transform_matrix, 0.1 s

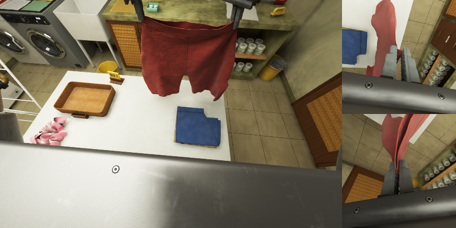R 661 -191 555, 9 -20 -98, 73 68 -7, 4. L 668 170 568, 24 -1 -97, 97 -1 24, 9. Base. Head 5 62. Camera 115 6 816, 47 4 -88, 9 -100 0
right matrix: -0.673 0.734 0.091 0.661 0.709 0.676 -0.202 -0.191 -0.210 -0.072 -0.975 0.555; gripper: 0.004
left matrix: 0.009 0.971 0.240 0.668 1.000 -0.008 -0.008 0.170 -0.005 0.240 -0.971 0.568; gripper: 0.009
base: 0.000 0.000 0.000
head: 0.086 1.083

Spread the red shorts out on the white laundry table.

right matrix: -0.672 0.735 0.093 0.661 0.710 0.674 -0.204 -0.192 -0.213 -0.071 -0.974 0.555; gripper: 0.005
left matrix: 0.009 0.971 0.239 0.667 1.000 -0.008 -0.005 0.170 -0.003 0.239 -0.971 0.569; gripper: 0.005
head: 0.084 1.083
